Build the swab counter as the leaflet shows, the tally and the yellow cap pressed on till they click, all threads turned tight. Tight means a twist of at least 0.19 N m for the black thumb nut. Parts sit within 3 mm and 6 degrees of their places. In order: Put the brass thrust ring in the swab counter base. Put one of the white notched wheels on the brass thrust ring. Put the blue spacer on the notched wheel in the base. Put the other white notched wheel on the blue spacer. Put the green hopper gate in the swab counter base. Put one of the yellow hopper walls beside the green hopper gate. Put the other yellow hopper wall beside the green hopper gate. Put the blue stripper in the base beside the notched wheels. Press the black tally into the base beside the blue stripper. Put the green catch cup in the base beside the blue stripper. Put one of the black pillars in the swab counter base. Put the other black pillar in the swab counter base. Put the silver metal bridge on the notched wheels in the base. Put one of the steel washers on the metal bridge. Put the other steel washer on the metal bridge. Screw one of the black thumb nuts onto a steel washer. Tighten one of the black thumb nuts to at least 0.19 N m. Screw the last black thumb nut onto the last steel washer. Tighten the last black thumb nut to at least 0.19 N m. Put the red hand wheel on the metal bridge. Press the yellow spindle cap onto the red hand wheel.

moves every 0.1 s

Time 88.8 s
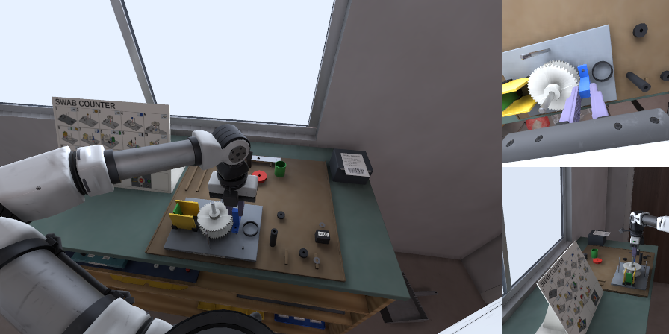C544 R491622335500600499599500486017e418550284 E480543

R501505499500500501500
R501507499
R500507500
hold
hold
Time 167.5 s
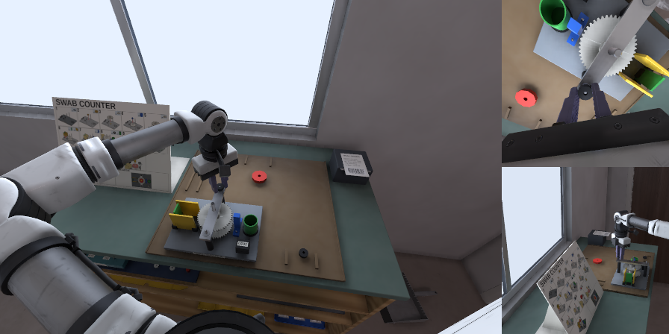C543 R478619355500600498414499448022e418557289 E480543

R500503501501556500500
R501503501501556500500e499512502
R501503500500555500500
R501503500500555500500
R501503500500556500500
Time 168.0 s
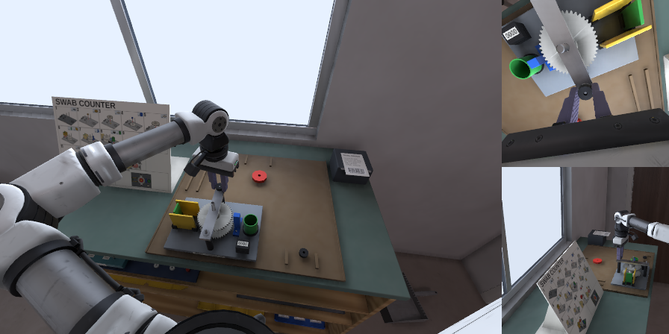C544 R478619355499600499409500541022e418561289 E480543

R501503500500556500500
R501503500500556500500e499513502
R501503500500556500500
R501503500500556500500
R501503500500556500500
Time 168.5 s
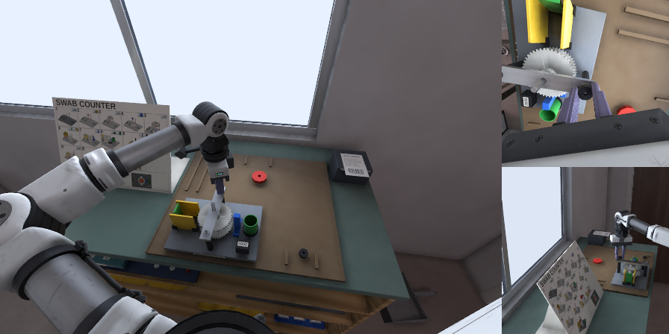C544 R478620355499600500483500598022e417566290 E480543

R501503500500556500500
R501503500500556500500
R501503500500555500500
R501503500500555500500e500511501
R501503500500556500500
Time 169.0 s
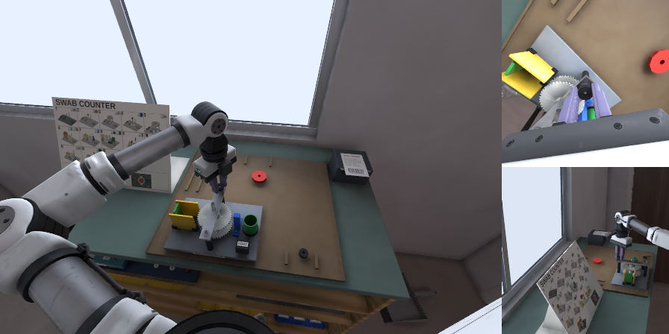C544 R478619355499600501571500570022e417569290 E480543

R501503500500556500500
R501503500500556500500
R501503500500556500500
R501503500500556500500
R501503500500555500500
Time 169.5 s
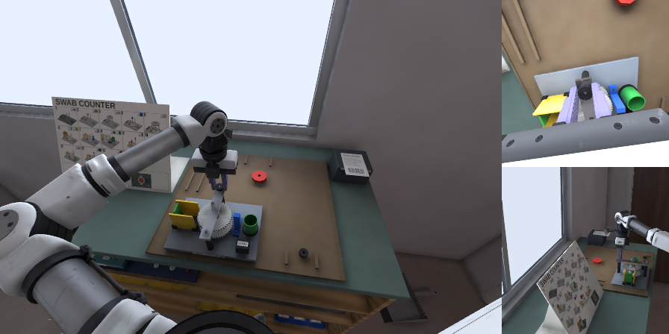C544 R478619355500600501598500481022e417572290 E480543

R500502500500552500500
R500502500500534500500
R500502500500514500500
R500502500500503500500
hold
R500502500500501500510
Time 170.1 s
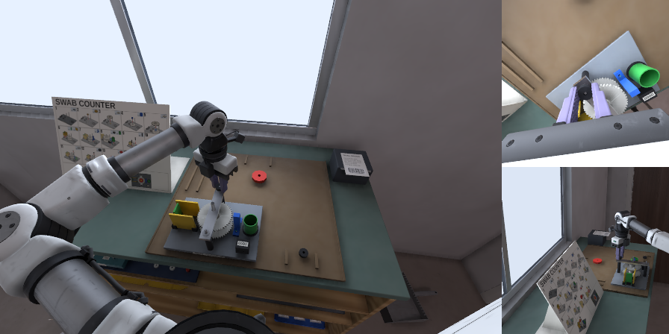C544 R478619355501600501583500444022e417573290 E480543

R500502500500500500508
R500503500500496500500
R500502499499477500500
R500502499499456500500e500499500
R500500500499444500500
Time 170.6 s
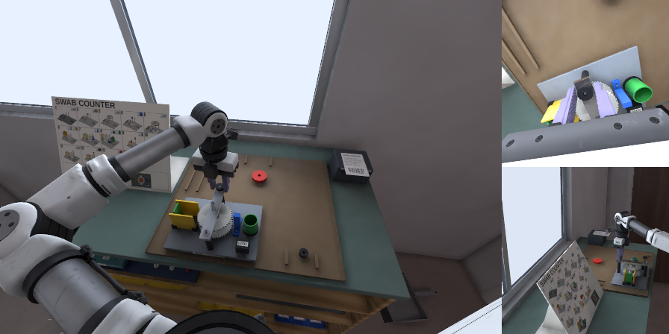C544 R478619355500600500598500481030e417572290 E480543

R500500500500442500500
R500500500500442500500
R500500500500441500500
R500499500500441500500e500497500
R500499500500441500500
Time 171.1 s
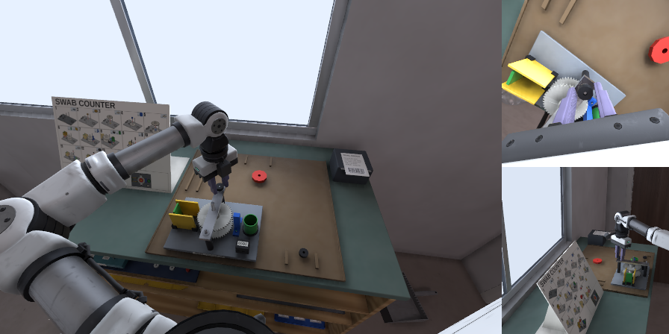C544 R479620355499600500566501575030e417569290 E480543

R500500500500441499500
R499500500500441499500
R500500500500441500500
R500500500500442500500
R500500500500442500500
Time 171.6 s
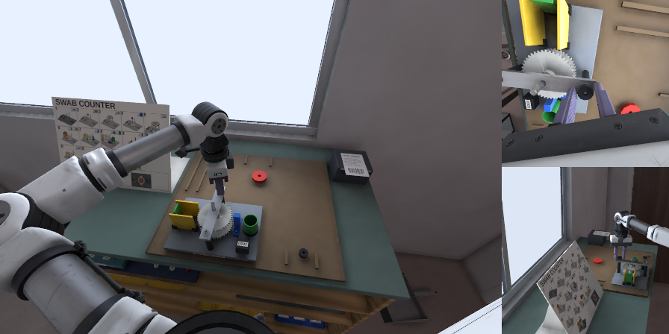C544 R478620355500600500470500595030e417566289 E480543

R500499500500441500500
R500499500500441500500
R500500500500441500500
R500500500500441500500e500493498
R500499500500441500500
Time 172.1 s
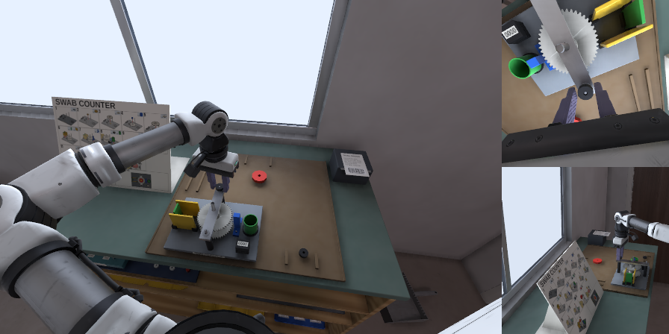C544 R478619355500600499402500522030e417561289 E480543

R500500500500442500500
R500500500500442500500
R500500500500441500500
R500499500500441500500e501490498
R500499500500441500500
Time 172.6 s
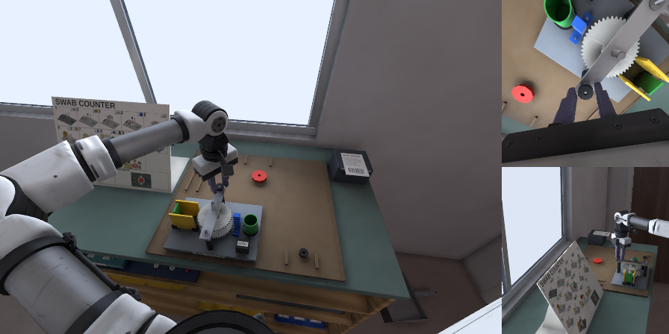C544 R478619355500600499431499427030e418556288 E480543

R500500500500441500500
R500500500500441500500
R500500500500442500500
R500500500500442500500e503488498
R500500500500445500500
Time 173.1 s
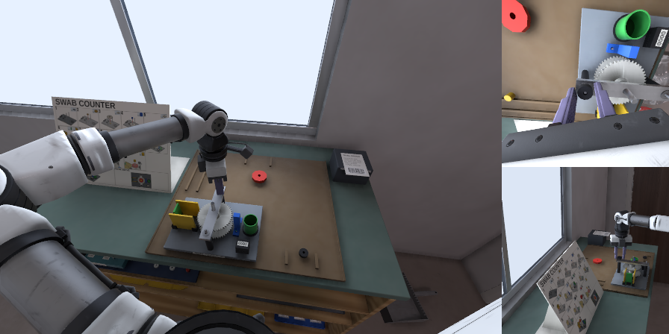C544 R478619355500600499517499402030e420549287 E480543

R500499500500464500500
R500499500500485500500
hold
R500501500500500500492
hold
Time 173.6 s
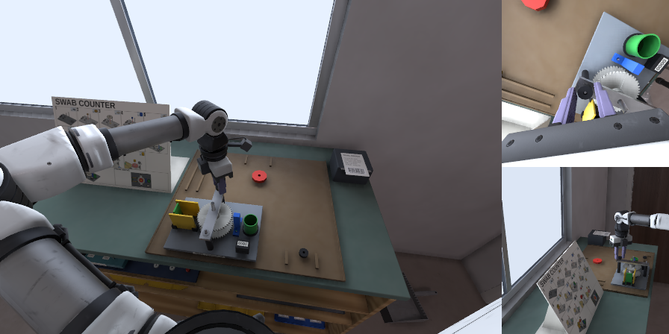C544 R478619355500600499548499412030e421547287 E480543

R500500500
hold
hold
R500500500500500500492
hold
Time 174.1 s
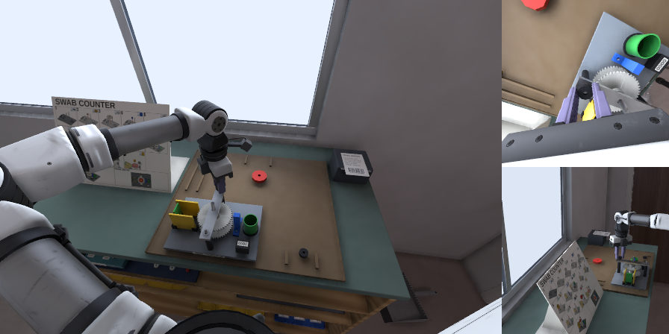C544 R478619355500600499548499412024e421547287 E480543

hold
R500500500500504500500
R500500500500522500500
R500500500500542500500
R500500500500553500500
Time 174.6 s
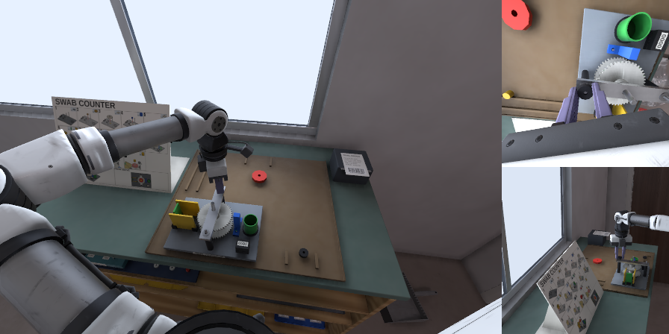C544 R478619355500600499511499401024e420548287 E480543

R500500500500555500500
R500500500500555500500e496516502
R500500500500555500500
R500500500500555500500
R500500500500555500500
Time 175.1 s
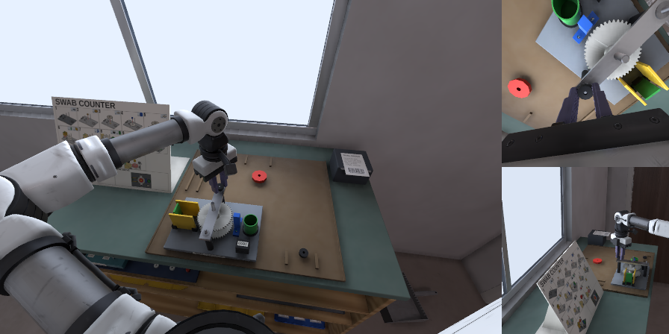C544 R478619355500600499424499435024e418556288 E480543

R500500500500556500500
R500500500500556500500
R500500500500555500500
R500500500500555500500
R500500500500555500500
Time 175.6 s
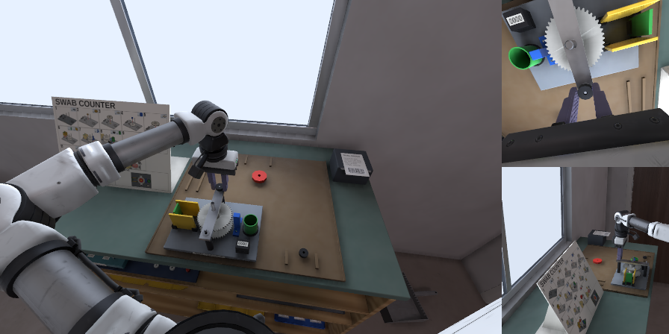C544 R478619355500600499404500526024e418560289 E480543

R500500500500556500500e499512502
R500500500500556500500
R500500500500555500500
R500500500500555500500
R500500500500555500500
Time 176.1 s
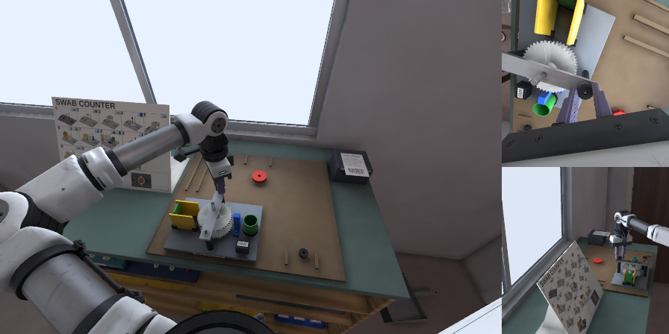C544 R478619355500600499468500595024e417565289 E480543

R500500500500556500500
R500500500500556500500
R500500500500555500500
R500500500500555500500e499510500
R500500500500555500500
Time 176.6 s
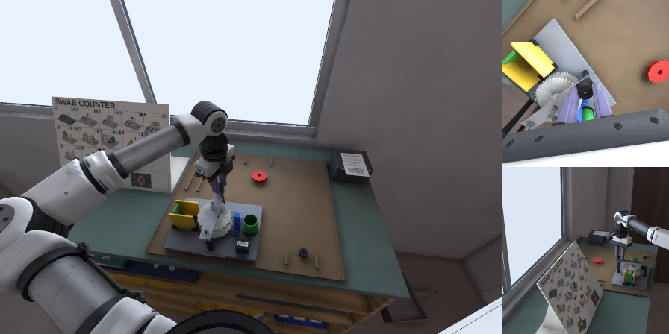C544 R478619355500600500561500580024e417568290 E480543

R500500500500556500500
R500500500500556500500
R500500500500555500500
R500500500500555500500
R500500500500555500500
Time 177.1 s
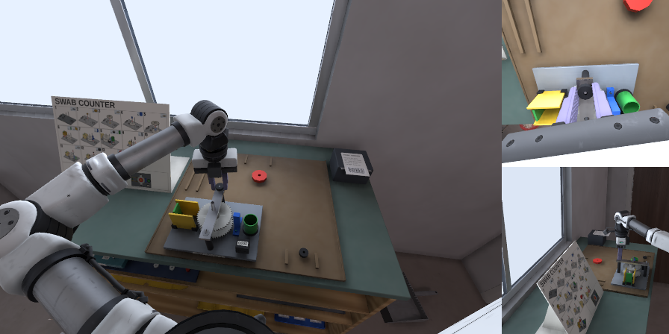C544 R478619355500600500600500494024e417571290 E480543

R500500500500556500500
R500500500500552500500
R500500500500534500500
hold
hold
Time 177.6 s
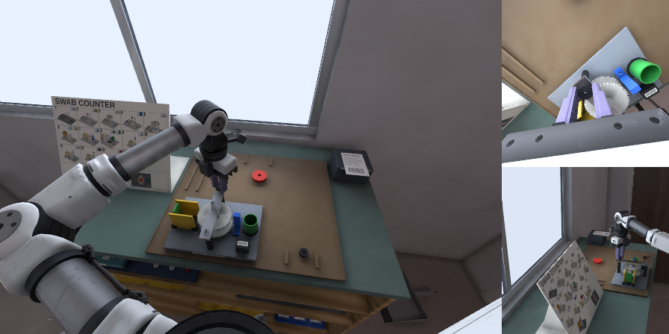C544 R478619355500600500580500439024e417573290 E480543

hold
R500500500500500500510
R500500500500496500506
R500500500500478500500
R500500500500458500500e499501499
R500500500500447500500
R500500500500445500500
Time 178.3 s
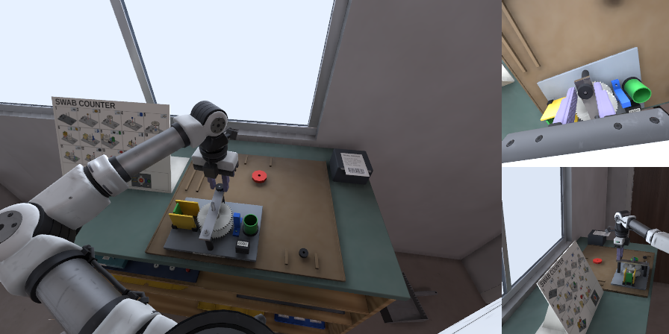C544 R478619355500600500599500483030e417573290 E480543

R500500500500445500500
R500500500500445500500
R500500500500445500500
R500500500500444500500
R500500500500444499500
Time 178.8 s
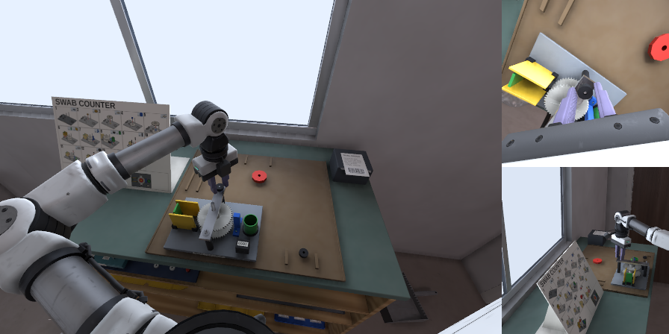C544 R478619355499600500569501572030e417569290 E480543

R500500500500445499500
R500500500500445500500
R500500500500445500500e500494499
R500500500500444500500
R500500500500444500500
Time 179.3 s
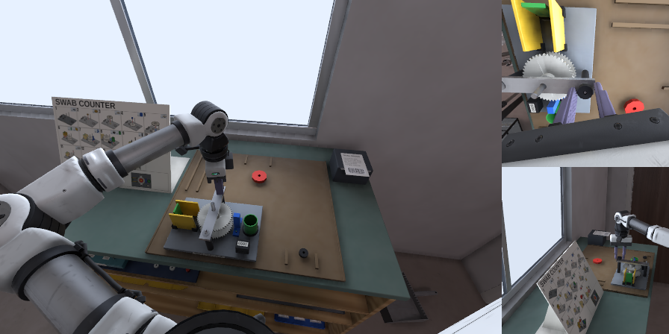C544 R478619355500600500478500598030e417566289 E480543

R500500500500445500500
R500500500500445500500e500495499
R500500500500445500500
R500500500500444500500
R500500500500445500500
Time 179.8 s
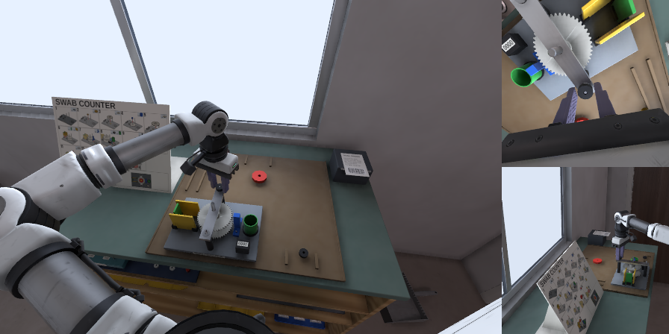C544 R479619355500600499407500537030e417562289 E480543

R500500500500445500500
R500500500500445500500
R500500500500444500500
R500500500500444500500
R500500500500445500500e501491498
